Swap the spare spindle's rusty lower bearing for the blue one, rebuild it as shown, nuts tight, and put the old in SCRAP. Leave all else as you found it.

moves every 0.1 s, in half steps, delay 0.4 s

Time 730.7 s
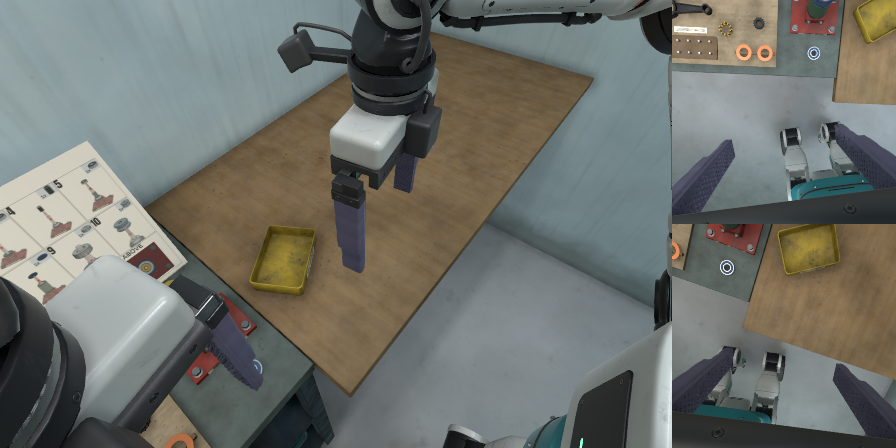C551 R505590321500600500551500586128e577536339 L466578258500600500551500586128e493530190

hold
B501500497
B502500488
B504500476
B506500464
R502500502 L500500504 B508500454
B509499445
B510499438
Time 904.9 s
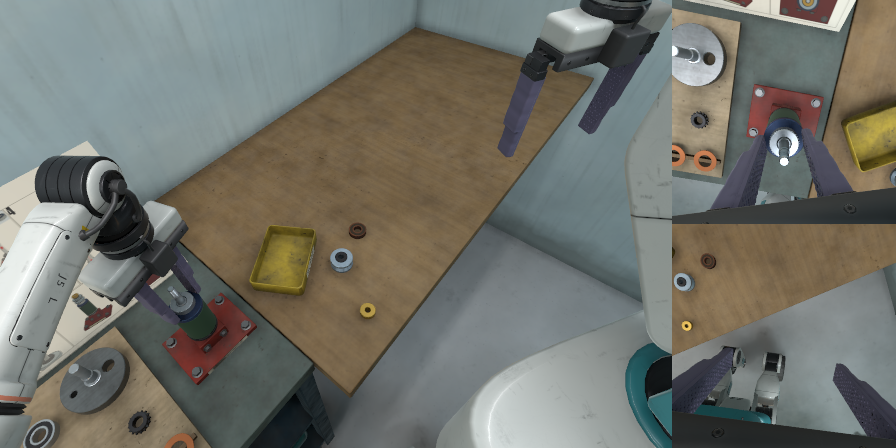C551 R569591358500600500595500531128e635536323 L428632317500600500528500596045e426579243

L500500500500394500500
L500500500500396500500
L500500500500396500500e502494498
L502500500500394500500
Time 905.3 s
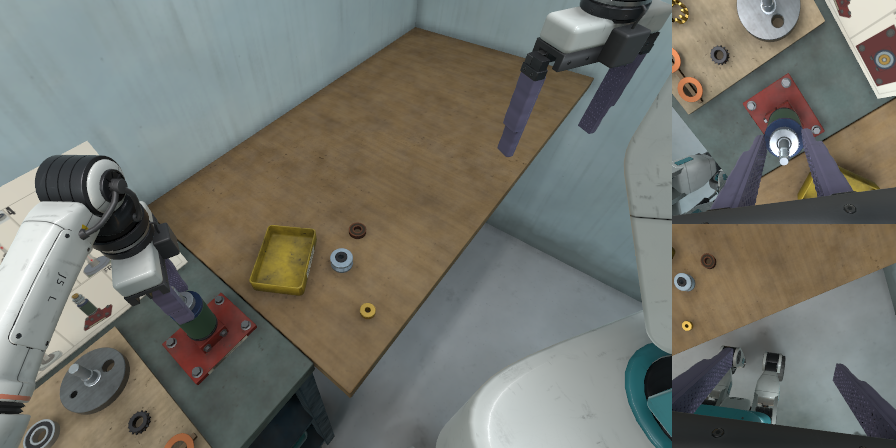C551 R569590358500600500595500531128e635536323 L428632317500600500450500587045e426578244

L502500500500394500500
L500500500500396500500
L498500500500396502500e502492498
L500500500500394502500
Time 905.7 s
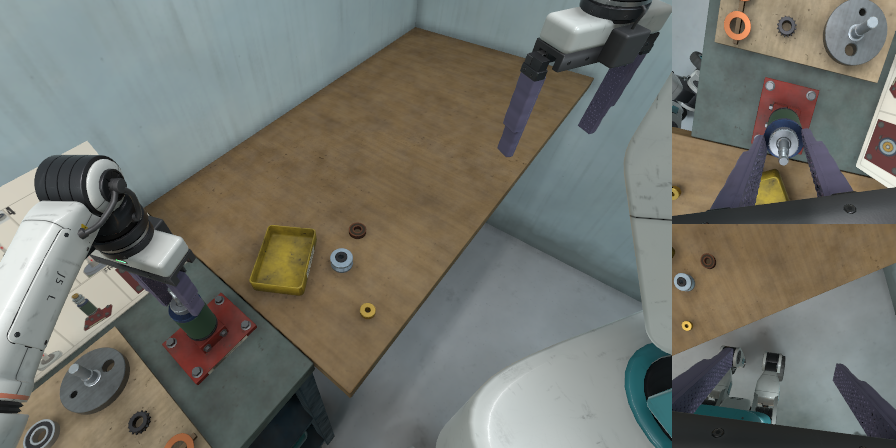C551 R569590358500600500595500531128e635536323 L428632317500600500403500523045e426577243

L502500500500394500500
L500500500500394500500
L498500500500396500500e502492498
L500500500500396500500
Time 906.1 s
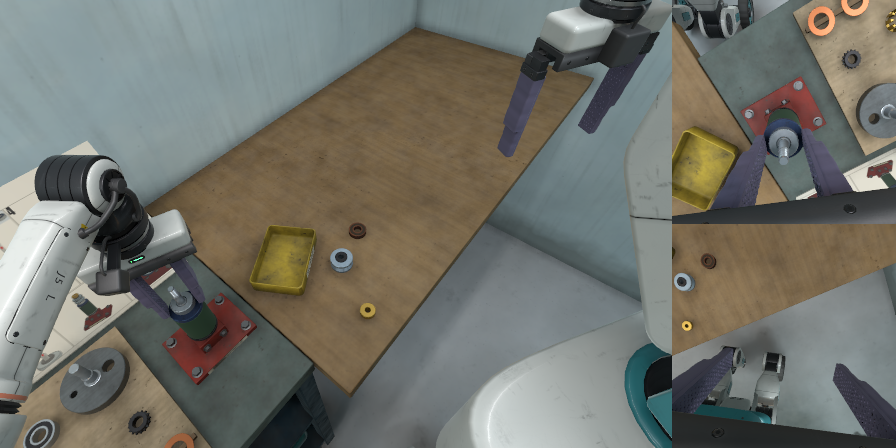C551 R569590358500600500595500531128e635536323 L428632317500600500416500445045e427577243

L500500500500394500500
L500500500500394500500
L500500500500396500500e502494498
L500500500500396500500
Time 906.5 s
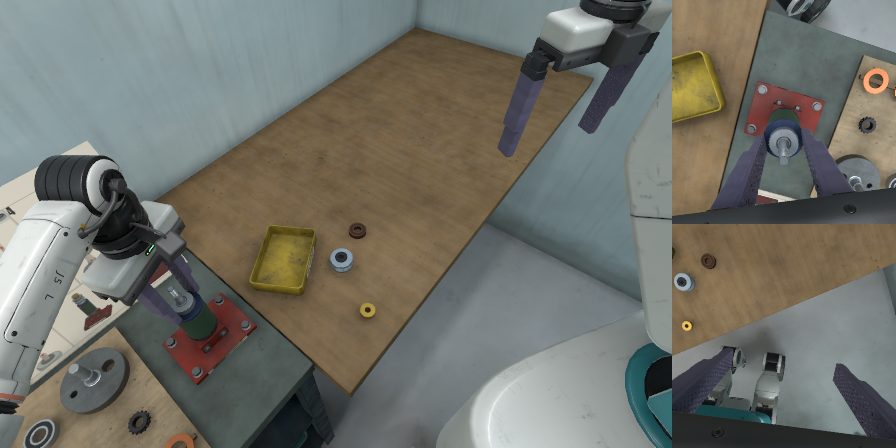C551 R569590358500600500595500531128e635536323 L428632317500600500482500402045e427576243

L500500500500402500500
L500500500500440500500
L500500500500480500500
hold
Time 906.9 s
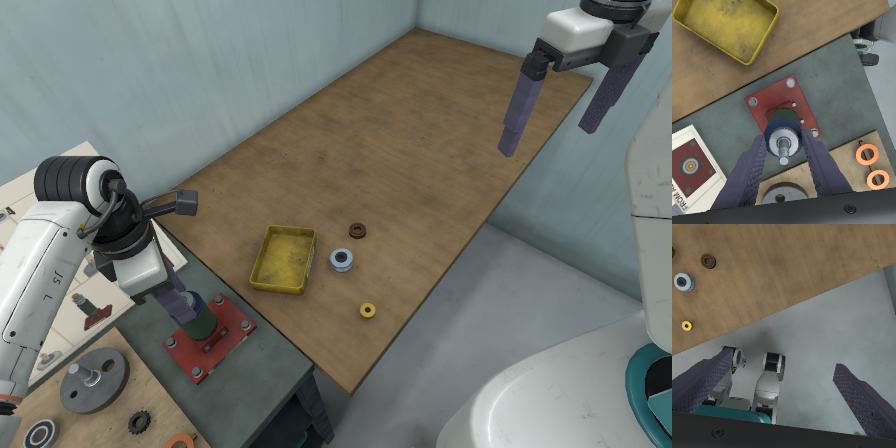C551 R569590358500600500595500531128e635536323 L428632317500600500559500420045e427575243

L500500500500500500460
L500500500500500500460
L500500500500500500460
L500500500498500500465
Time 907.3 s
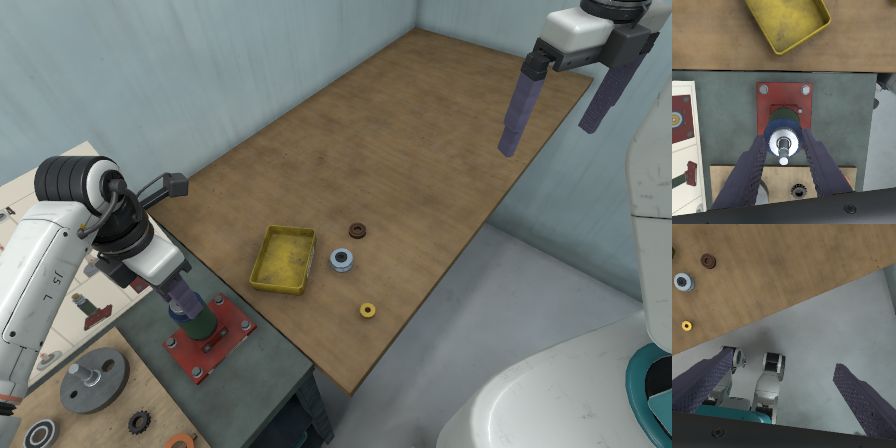C551 R569590358500600500595500531128e635536323 L428632317500600500585500447045e427575243

L500500500500508500500
L500500500500546500500e502496498
L500500500500586500500
L500500500500602500500
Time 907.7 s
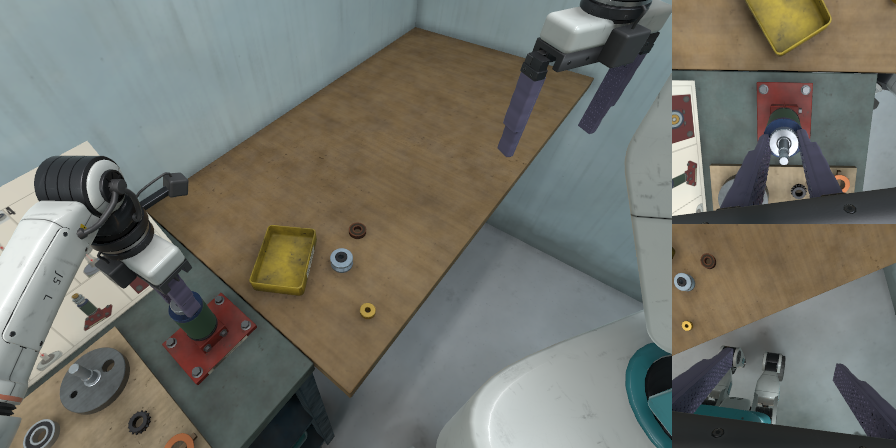C551 R569590358500600500595500531128e635536323 L428632317500600500585500447034e427574243

L500500500500604500500
L500500500500606500500e500500500
L500500500500606500500
L500500500500606500500
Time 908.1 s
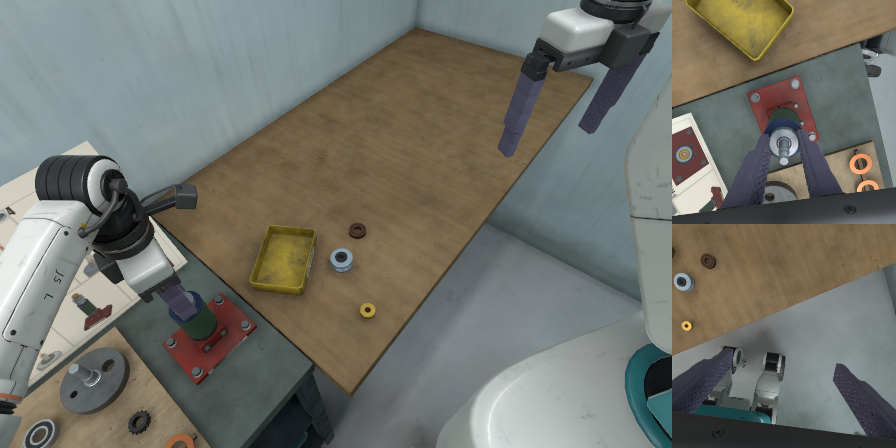C551 R569590358500600500595500531128e635536323 L428632317500600500554500416034e427574243

L500500500500606500500
L500500500500604500500
L500500500500604500500e500498502
L500500500500606500500
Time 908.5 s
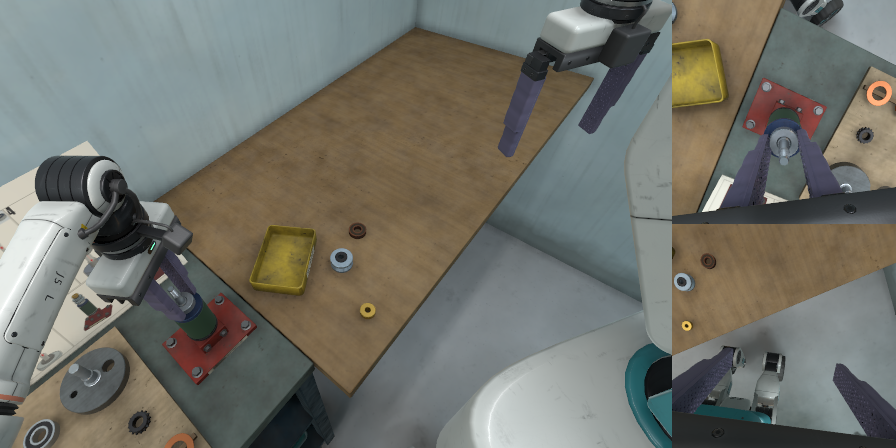C551 R569590358500600500595500531128e635536323 L428632317500600500475500403034e427575243

L500500500500606500500
L500500500500606500500
L500500500500606500500e500500502
L500500500500606500500
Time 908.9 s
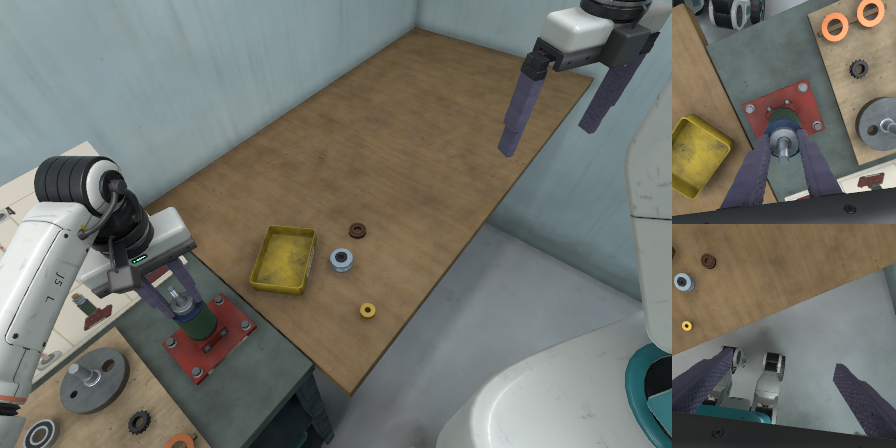C551 R569590358500600500595500531128e635536323 L428632317500600500413500451034e427577243

L500500500500604500500
L500500500500604500500
L500500500500606500500e500500500
L500500500500606500500
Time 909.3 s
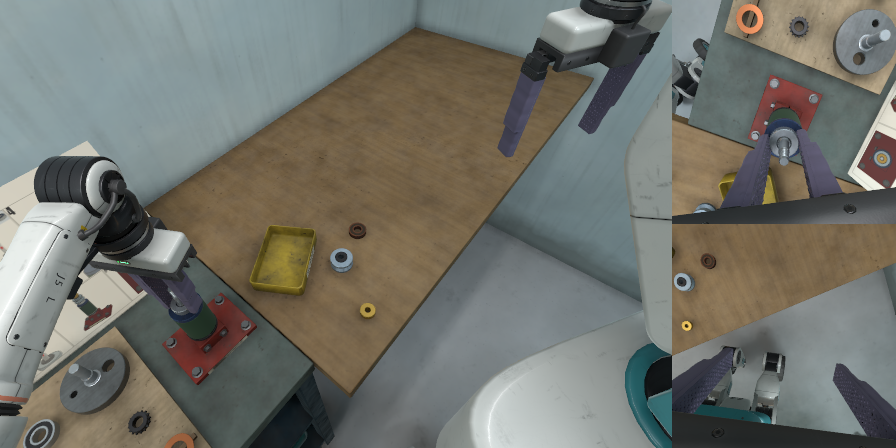C551 R569590358500600500595500531128e635536323 L428632317500600500405500530034e426577243

L500500500500606500500
L500500500500606500500
L500500500500606500500e500500500
L500500500500604500500
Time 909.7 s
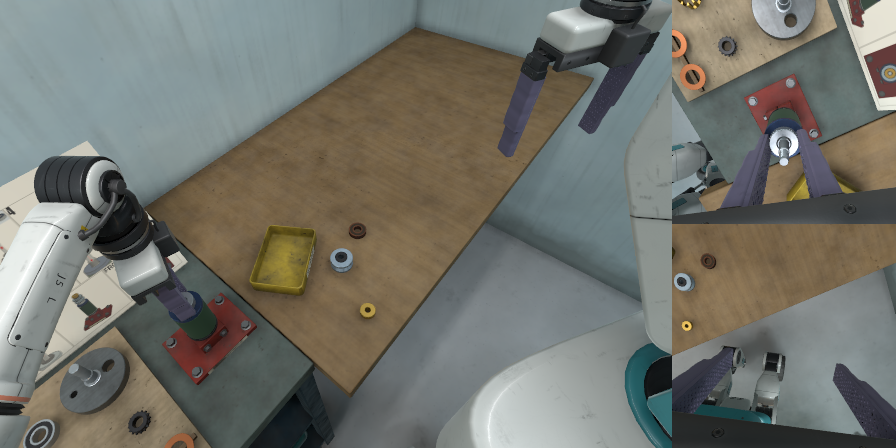C551 R569590358500600500595500531128e635536323 L428632317500600500456500590034e426578243

L500500500500598500500
L500500500500560500500
L500500500500520500500
hold
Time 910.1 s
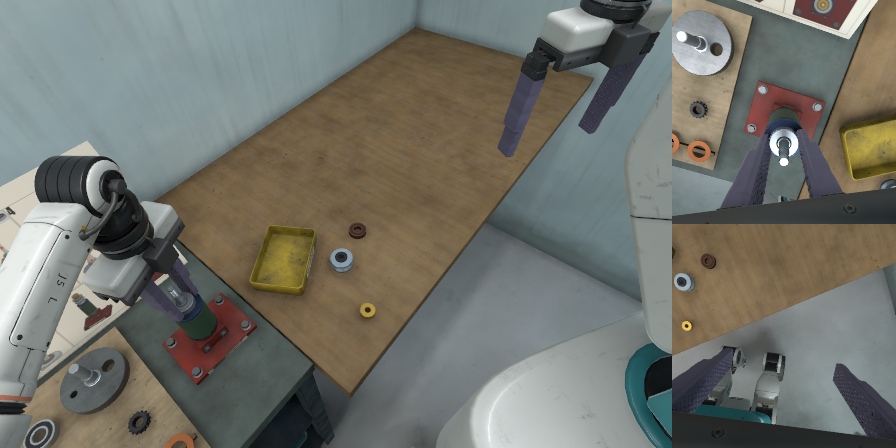C551 R569590358500600500595500531128e635536323 L428632317500600500536500593034e426579244

hold
L500500500500500500512
hold
hold
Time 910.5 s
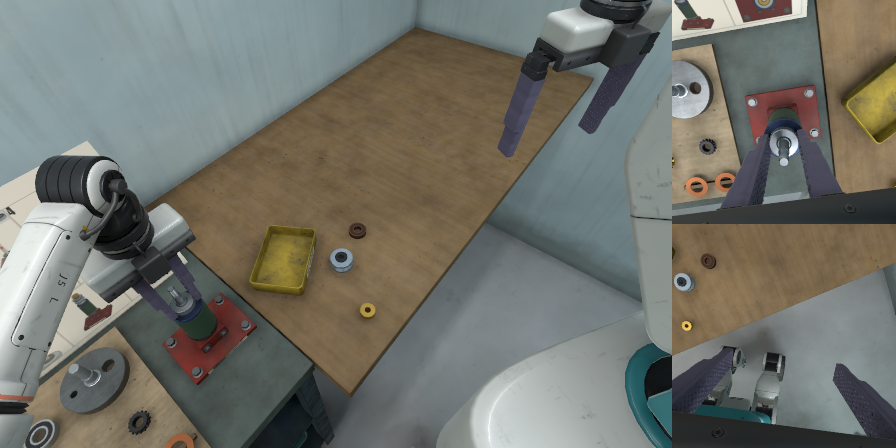C551 R569590358500600500595500531128e635536323 L428632317500600500567500574034e426580244

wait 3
L500500500500492500500
L500500500500456500500
L500500500500416500500e502492498
L500500500500400500500
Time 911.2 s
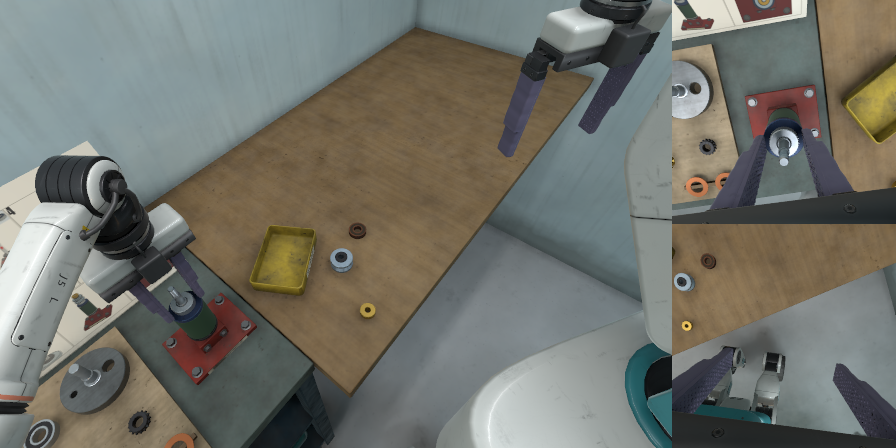C551 R569590358500600500595500531128e635536323 L428632317500600500567500574046e426580244

L500498500500398500500
L500500500500398500500
L500502500500396500500e502492496
L500502500500396500500
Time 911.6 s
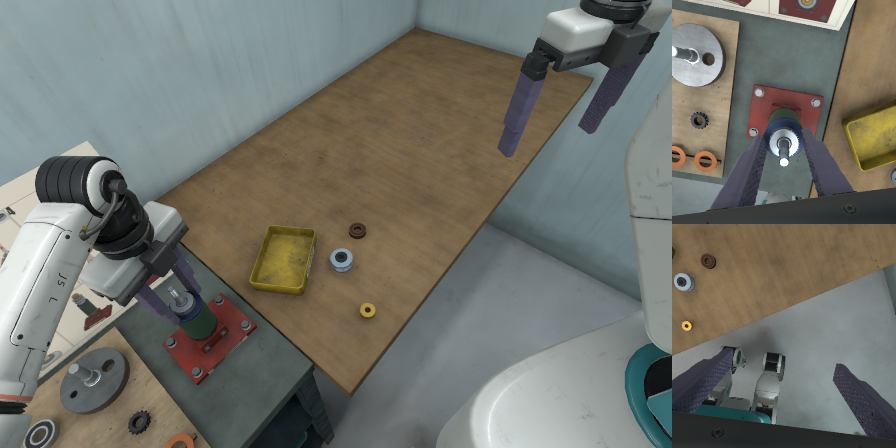C551 R569590358500600500595500531128e635536323 L428632317500600500529500596046e426579244

L500498500500398500500
L500500500500398500500
L500500500500396500500
L502500500500396500500e502494498
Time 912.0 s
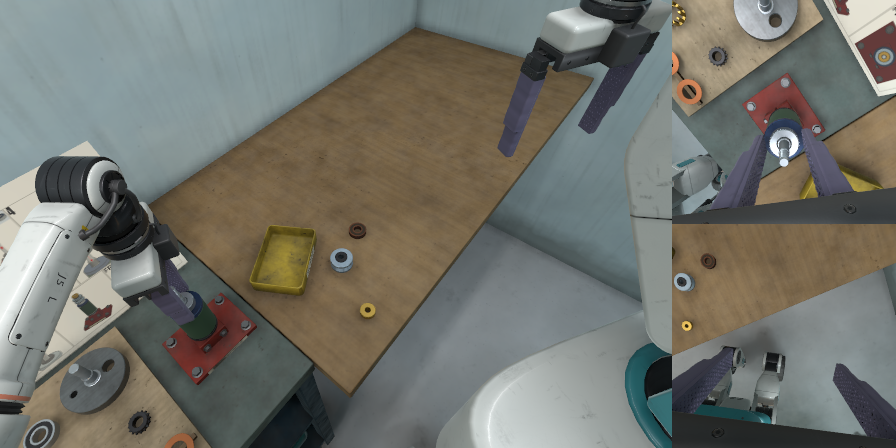C551 R569590358500600500595500531128e635536323 L428632317500600500444500583046e426578243

L500500500500398500500
L500498500500398502500
L500500500500396502500
L500500500500398500500e502492498
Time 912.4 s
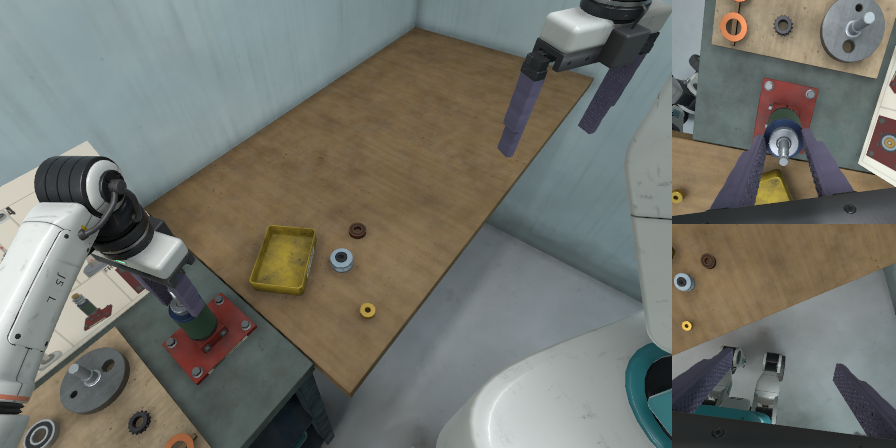C551 R569590358500600500595500531128e635536323 L428632317500600500404500527046e426578243

L500500500500398500500
L500500500500396500500
L500502500500396500500
L500500500500398500500e502492500
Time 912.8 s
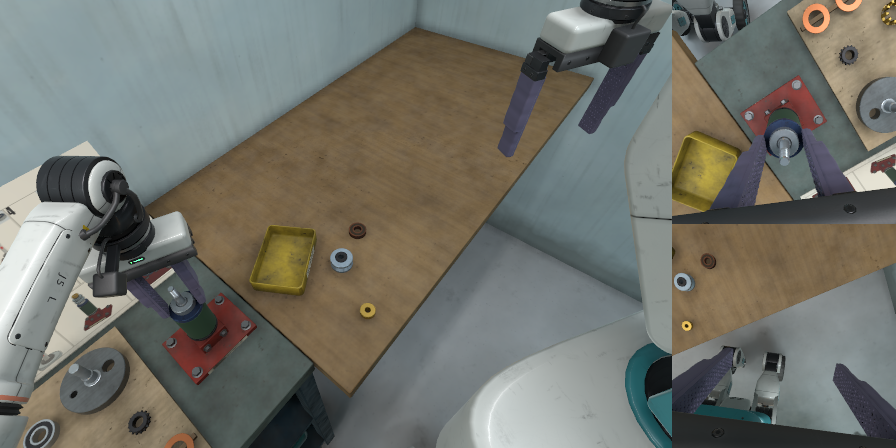C551 R569590358500600500595500531128e635536323 L428632317500600500413500450046e426577243

L500500500500398500500
L500498500500398500500
L500500500500396500500
L500500500500396500500e502494500
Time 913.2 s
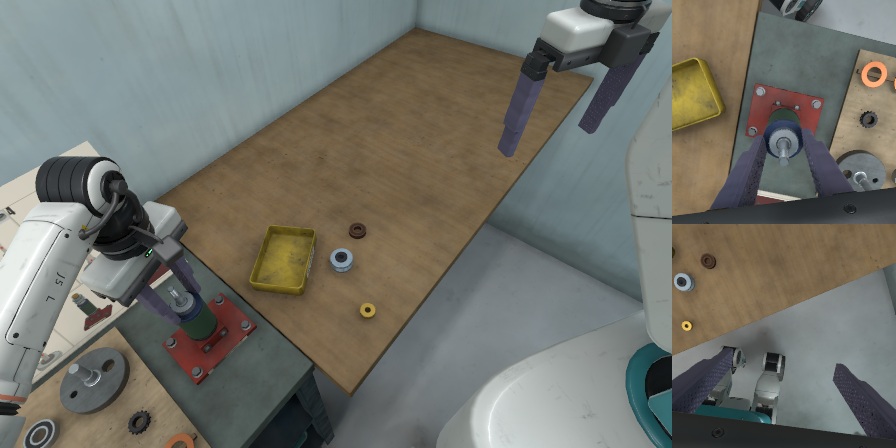C551 R569590358500600500595500531128e635536323 L428632317500600500475500403046e427576243

L500500500500404500500
L500500500500442500500
hold
L500500500500498500500
